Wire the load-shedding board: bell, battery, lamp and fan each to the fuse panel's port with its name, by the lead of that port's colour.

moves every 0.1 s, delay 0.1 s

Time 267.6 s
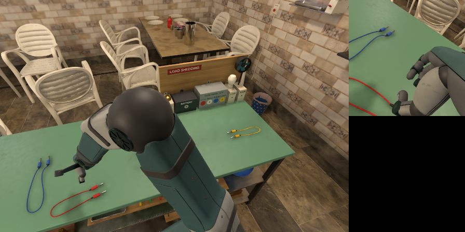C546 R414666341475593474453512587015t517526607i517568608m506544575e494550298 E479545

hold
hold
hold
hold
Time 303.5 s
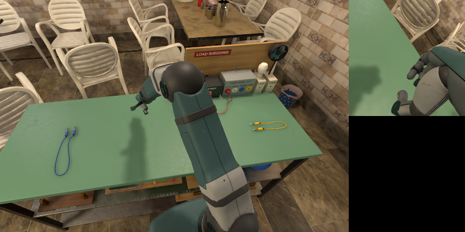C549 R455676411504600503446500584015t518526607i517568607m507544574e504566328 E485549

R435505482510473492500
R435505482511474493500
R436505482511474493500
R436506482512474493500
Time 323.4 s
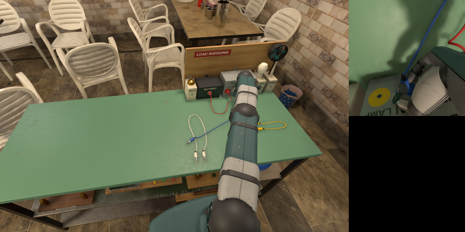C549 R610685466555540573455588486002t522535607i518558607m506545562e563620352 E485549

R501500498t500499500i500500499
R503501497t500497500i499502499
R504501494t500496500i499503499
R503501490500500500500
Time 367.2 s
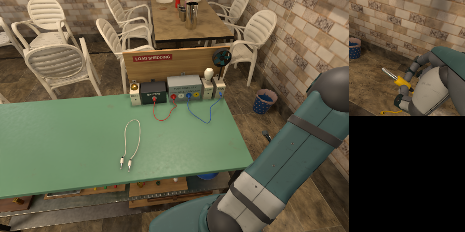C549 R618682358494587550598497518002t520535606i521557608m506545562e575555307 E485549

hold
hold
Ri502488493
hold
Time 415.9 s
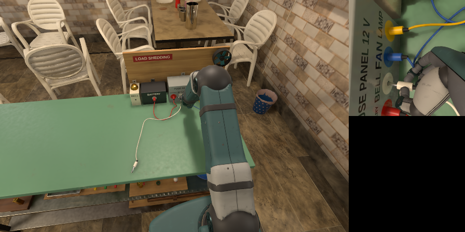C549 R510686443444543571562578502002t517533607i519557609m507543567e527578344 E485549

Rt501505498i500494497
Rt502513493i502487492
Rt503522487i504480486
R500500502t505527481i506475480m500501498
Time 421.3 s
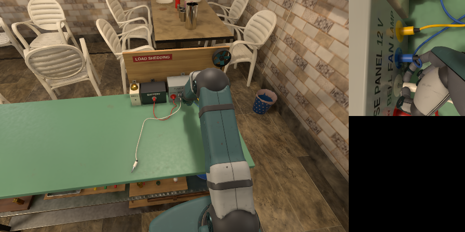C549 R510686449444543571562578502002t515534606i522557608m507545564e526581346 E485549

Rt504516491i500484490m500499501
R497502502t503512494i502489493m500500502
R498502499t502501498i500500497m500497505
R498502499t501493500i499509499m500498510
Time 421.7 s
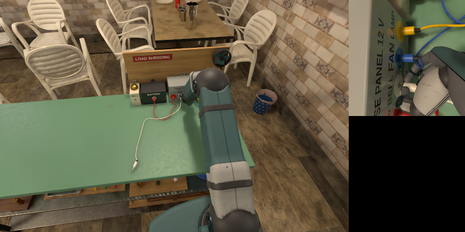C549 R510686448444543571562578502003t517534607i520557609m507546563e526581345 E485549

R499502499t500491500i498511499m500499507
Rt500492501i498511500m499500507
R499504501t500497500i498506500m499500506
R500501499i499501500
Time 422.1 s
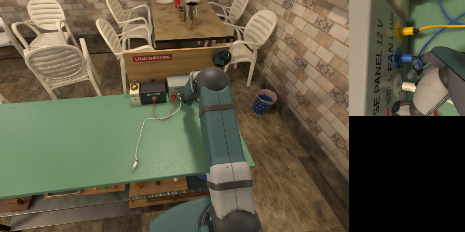C549 R510685448444543571563578502016t517525606i518569607m507543568e526580345 E485549

R502499496500501500500i500499500m499501507
R505494492i500498500m500501508
R508488488500502500500m500501508
R509477485m500501505
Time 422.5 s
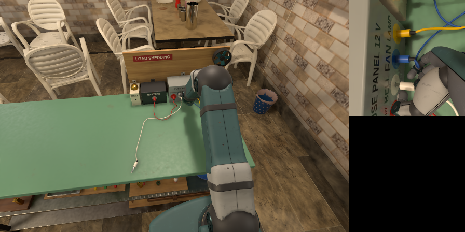C549 R512683445445543571563578501016t518525606i517569608m506543576e527577343 E485549

R507468484m500500499
R505470487m500500497
R503479491m500500497
R502490495500500500500i500499500m500500498
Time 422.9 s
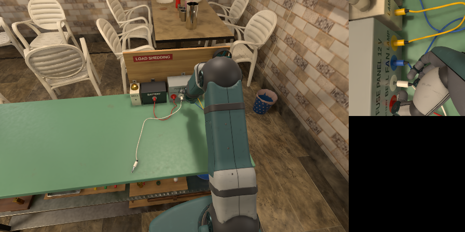C549 R514671439445543572563578501016t518526606i517568608m506544576e529566336 E485549

hold
R499500500
hold
hold
hold
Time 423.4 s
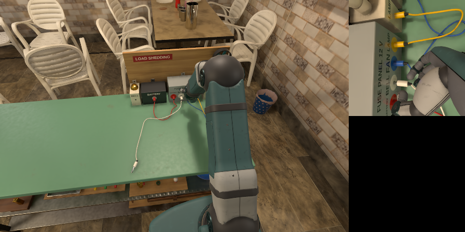C549 R514670438445543572562578501015t518526606i517568608m506544575e529565335 E485549

R500505498t499501500i500498500
R501512497t500507498i501493497m500500498
R501521495t500503499i501497499m500500499
R500527495t501508498i501493497m500500497
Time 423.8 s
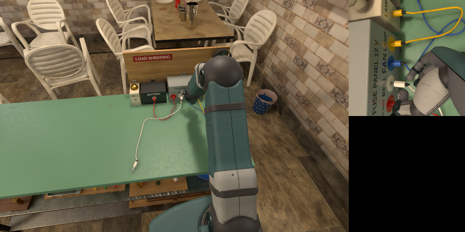C549 R514674438445543572562578501010t517529605i518564606m506544573e529566336 E485549

R498526498t500498502i499502502m500500501
R496520503t500498502i499503502
R494513507500499500500
R493510508
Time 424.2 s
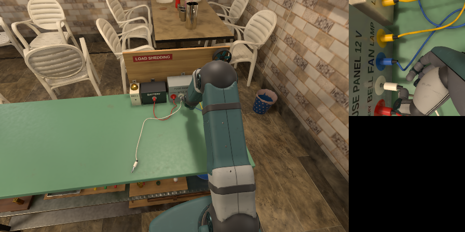C549 R513683438445543572562578501010t517529607i518565608m506543574e528572340 E485549

R495507507500499500500
R497505504
R499502502
hold
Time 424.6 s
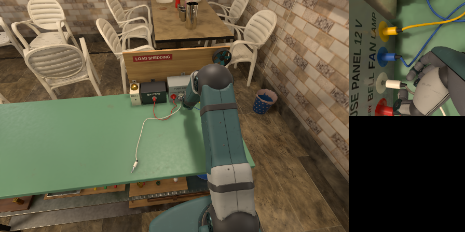C549 R511686440444543571562578502011t517529607i517565608m506543574e527576342 E485549

hold
Rt500505500i500495500
hold
Ri501495500
Ri501495500
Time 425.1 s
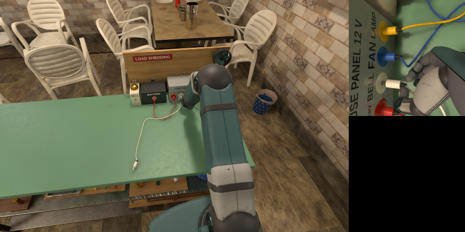C549 R511686440444543571562578502005t517533607i518561608m506543574e527576343 E485549

Ri500495500
Rt500502500i500495500
Rt500503500i500495500
Rt501504499i501494499
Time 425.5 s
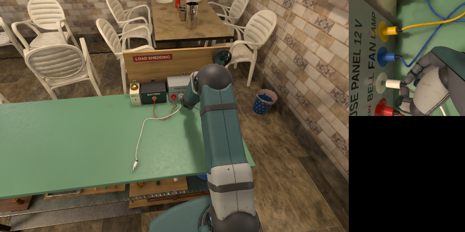C549 R511686440444543571562578502001t517534607i518556608m506543574e527576343 E485549

Ri500499499
Rt500504499
Rt501506496i502492495m500500499
Rt502513492i503485491m500500497
R500500501t503518488i504481487
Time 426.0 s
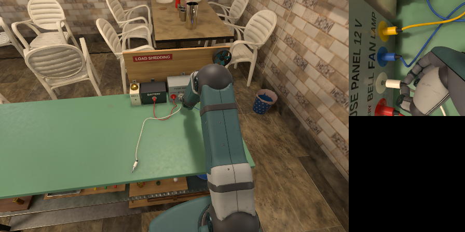C549 R511686440444543571562578502000t517536607i519555608m506543574e527576343 E485549

R499499503m500500497
R499499506t503518488i504482487m500500497
R498499509m500500497
R498499512m500500497
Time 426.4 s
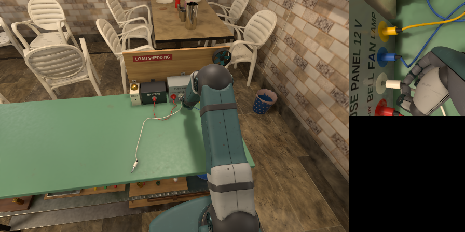C549 R511686441444543571562578501000t517537606i519553608m506544569e527577343 E485549

R498499514m500500497
R498498516
R497498518m500500497
R497498518
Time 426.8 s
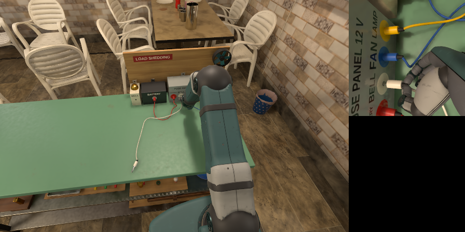C548 R511687443444543571562578501000t515537605i519553606m506544566e527578345 E485549

hold
Ri504483490m500501498
hold
hold
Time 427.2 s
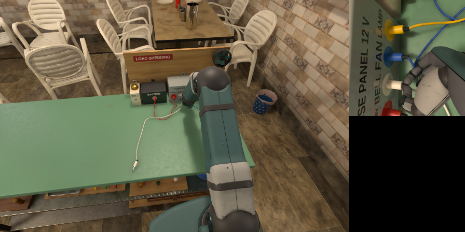C549 R511687445445544571562578501000t514536605i519552606m506544563e527579345 E485549

R498496505t505516491i503487492m500500501
R499496501t504507497i500498498m500498503
R499497500t503494500i498511501m500500506
Rt503490501i498516501m500499506
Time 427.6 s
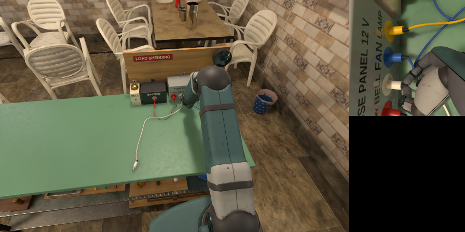C549 R511686444445543571562578502000t515535606i519554606m507543566e527578344 E485549

R499499500t503488502i498517501m500500505
R498500499t501493501i499508501m500500502
R500497496t500498500m500500504
R503494494i500499500
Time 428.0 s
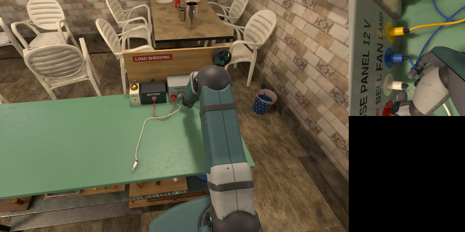C549 R511686443444543571562578502017t518525607i517569608m506543571e527578344 E485549

R506489491500501500500
R508484488
R507476485500501500500
R505469484
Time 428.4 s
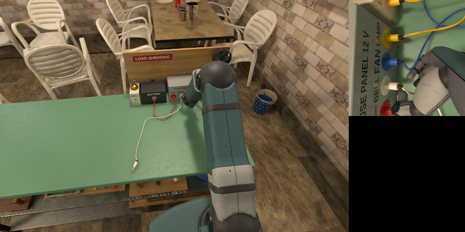C549 R513681439445543572562578501016t517525607i517568608m506543574e528573340 E485549

R503472487
R502481491
R500491496
hold
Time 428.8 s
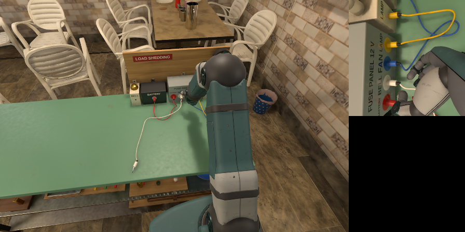C549 R515670434445543572562578501016t517525607i517568608m506543574e529563333 E485549

hold
hold
R497500496500496497500
R493499489501491494500
R488499481501483489500
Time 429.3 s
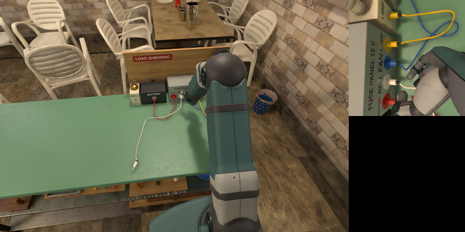C549 R514670433444544571564577502016t517525607i517568608m506543574e529563332 E485549

R483499474501477485500
R479499470502473483500
R478499468502471482500
R477500468502470482500
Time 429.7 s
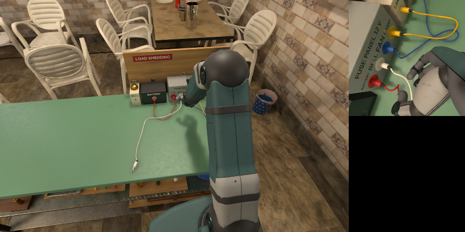C549 R507670423435554553573563525016t517525607i517568608m506543574e528558328 E485549

R476500468503470482500
R476501468503470483500
R476501469503470483500
R475502469503470483500
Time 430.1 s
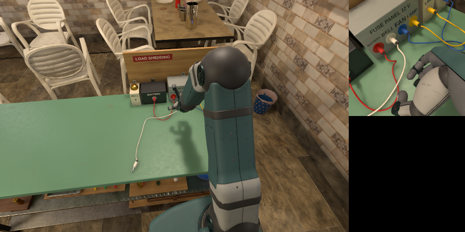C549 R497671406435572523566540563016t517525607i517568608m506543574e524553321 E485549

R475502469504469483500
R475503469504469484500
R475503469504469484500
R475504469504470485500
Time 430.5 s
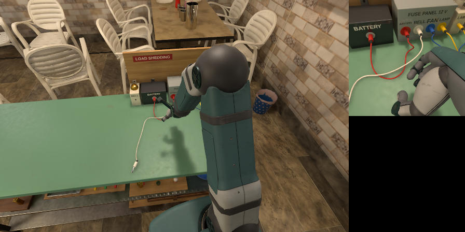C549 R488673392449586501539522590016t517525607i517568608m506543574e521550316 E485549

R475504469505469485500
R475505470506469485500
R475506469506469485500
R475506469506469486500
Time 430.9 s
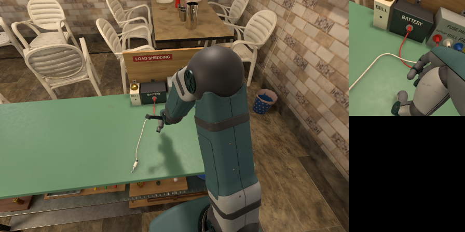C549 R479675379472596491498509600016t517525607i517568608m506543574e517549312 E485549

R476506468506469486500
R476506469507469487500
R476507469507469487500
R477508468507469487500
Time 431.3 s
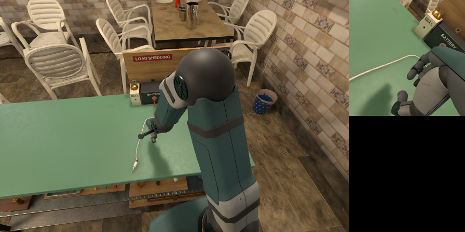C549 R471678366496600494455504589016t517525607i517568608m506543574e512548308 E485549

R478509468508469488500
R478508468509468489500
R478509468509468489500
R479509469508470490500
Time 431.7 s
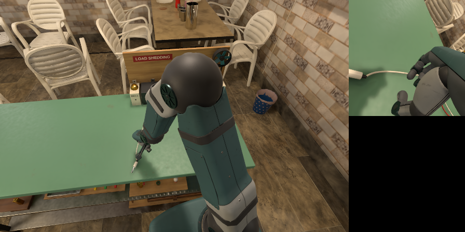C549 R463682354514599509420506560016t517525607i517568608m506543574e506549304 E485549

R481508472508473491500
R486506478506479493500
R490505484504486496500
R495503491502493498500
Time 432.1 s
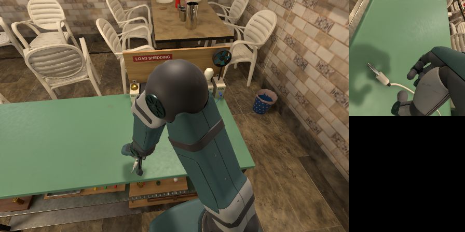C549 R457684345520595526405512529016t517525607i517568608m506543574e501550302 E485549

hold
hold
hold
R499505500500499500500t500502500
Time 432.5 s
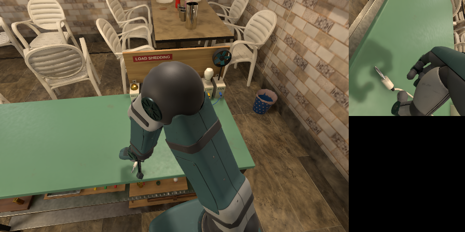C549 R456685343519594527404512526016t517525607i517568608m506543574e501550302 E485549

R499511500t500502499i500498499m500500499
R499516500501499500500t500503500i500497500m500500501
R500519500501498500500t500501500i500498500m500501500
R500519500t500501500m500500501
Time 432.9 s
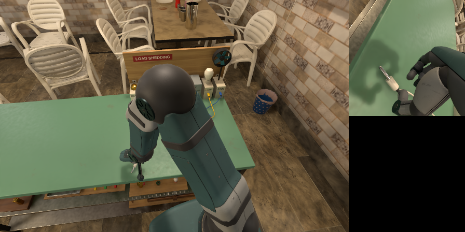C549 R456690343519594529404512524012t517528606i517566607m506543574e498552304 E485549

R500516500i500499499m500500499
R500511500t500499500i500500501m500500501
R500507500t500501500i500498500m500500499
R500504500t500500501i500500501m500500501
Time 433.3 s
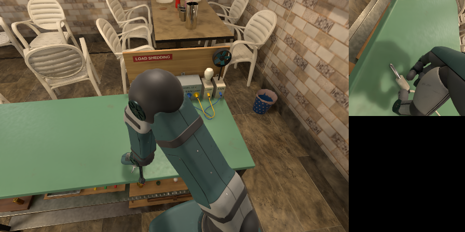C549 R456696343519594529404512523012t517528606i517566608m507543574e493558308 E485549

Rt500501500
Ri500501500
Rt500505500i500495500
hold
Rt500504500
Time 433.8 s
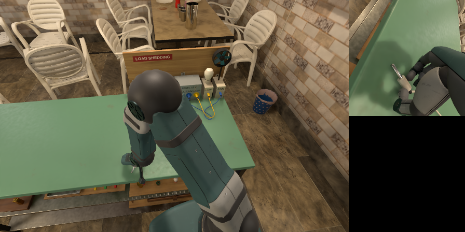C549 R456697343519594529404512523006t517532607i518562608m507543575e493558309 E485549

Ri500495500
Rt500502500i500495500
Rt500498500i500499500
Rt500500499i500499499m500500498
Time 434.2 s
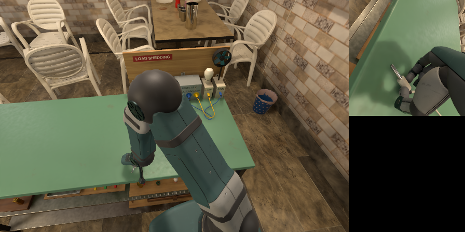C549 R456697343519594529404512523003t517533607i518558608m507543575e493558309 E485549

Rt500501498i500499498m500500497
Rt501503498i501497499m500500497
Rm500500497
Rm500500497
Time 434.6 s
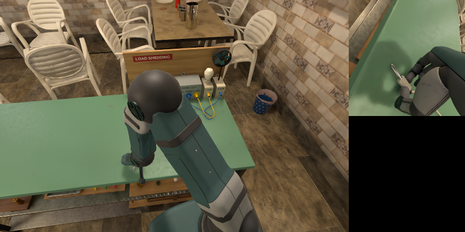C549 R456697343519594529404512523003t518533606i519558608m507543571e493558309 E485549

Ri500498499m500500497
Rt500501500
R501500502499503501500
R502501506496508502500
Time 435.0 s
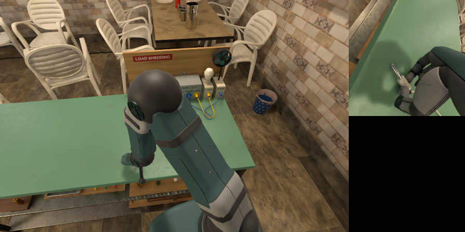C549 R456697343519594528404512525003t518533606i518558608m507543568e493558309 E485549

R503501510494513503500t500500499
R504501512492517504500i500499500m500500501
R504501513492519506500
R505501513492520507500m500500502
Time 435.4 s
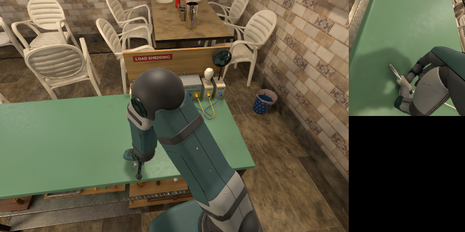C549 R457697347519597516410511542003t518533606i518558608m507543569e494558311 E485549

R505501512492520507500t499500501
R504501511493520507500
R503501510494520508500
R504501510494520509500m500500501
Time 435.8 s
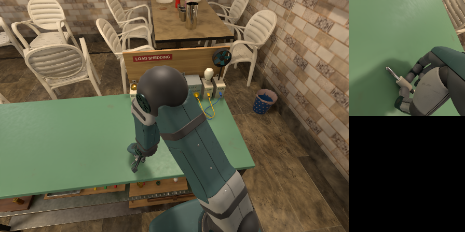C549 R458697351509600499427507568003t517533606i518558608m507543570e496559314 E485549

R504501508494519510500
R503501507495519510500
R503502506495519511500
R503502505496519512500
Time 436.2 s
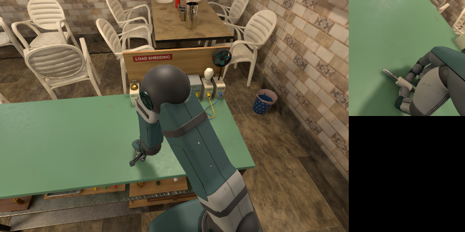C549 R459698354495599491446505584003t517533607i518558608m507543571e497560316 E485549

R502501503497518513500
R502501502497517514500
R501502501498516515500
R501502500499516516500
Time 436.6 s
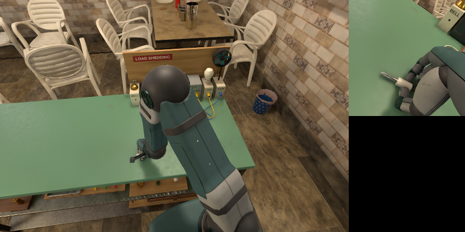C549 R458698355470595491472500596003t517533607i518558608m507543571e497563319 E485549

R501502499500514516500
R501502499500511514500
R500502499500507509500
hold
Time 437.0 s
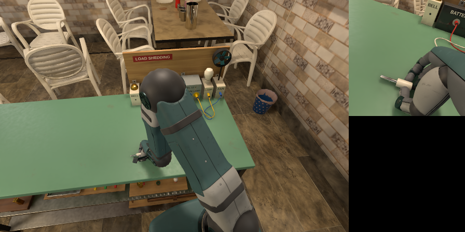C549 R458698355452588497488498599003t517533606i518559608m507543571e495566322 E485549

R500501500501500501500
hold
hold
Rt501503499i501496498
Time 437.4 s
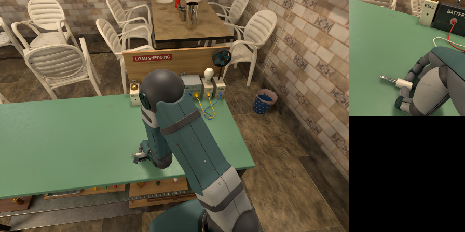C549 R458698355450587498490497599003t517533606i518559608m507543571e495567322 E485549

Rt501507496i501492495m500500499
Rt502512494i503488493m500500497
Rt501510495i502490494
R499497500t501506498i500494497m500500497
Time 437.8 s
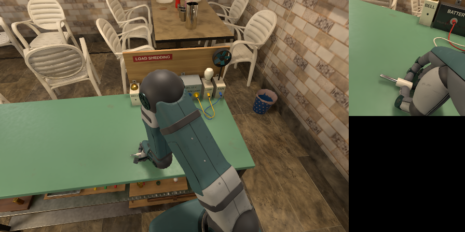C549 R458698355450587498490497599001t518534606i522557607m507543569e495567322 E485549

R499492501500500500500t501504498i498496498m500500497
R499484503500501500500m500500497
R499477506499502501500m500500497
R498475513495507503500i500495498m500501498
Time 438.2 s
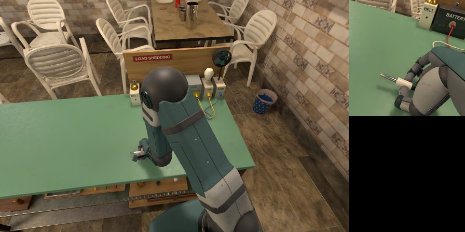C549 R457692356450586498491497600002t518534606i519557607m507543565e498562319 E485549

R496477521490512506500
R495482526488516508500
R495487528487518508500t500505497m500501499
R496490529486518508500t500506497i501493496
